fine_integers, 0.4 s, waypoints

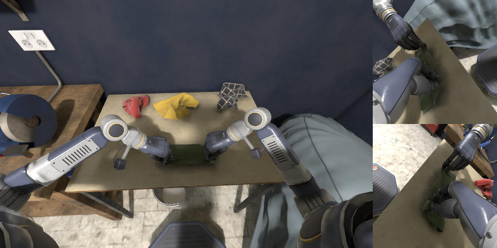R 391 -130 853, -1 0 -100, 0 100 0, 0, tips 20 52 122, 21 66 125, 5 47 125, -12 51 122, -28 53 109. L 379 80 854, 0 0 -100, 0 100 0, 0, tips 12 -48 123, 22 -54 127, 3 -63 125, -13 -51 121, -27 -53 109. Base. Head -3 50. Camera 110 -4 1401, 64 -3 -77, -5 -100 0
39072,-12978,85276,68,-31355,54,0,1989,5202,12157,2076,6601,12513,471,4697,12523,-1248,5089,12206,-2776,5299,10938,37945,7968,85407,4,-31398,60,0,1169,-4759,12280,2244,-5364,12658,339,-6257,12456,-1278,-5109,12123,-2735,-5282,10927,0,0,0,-543,8716

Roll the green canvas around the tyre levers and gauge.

37948,-13063,83509,105,-31341,96,0,1737,6455,11518,2036,5496,12177,450,4176,12230,-1248,5096,12206,-2769,5306,10937,36855,8083,83595,-13,-31384,14,0,1718,-6460,11477,1987,-3796,12003,377,-5798,12277,-1277,-5116,12122,-2709,-5309,10932,19,0,0,-548,8715
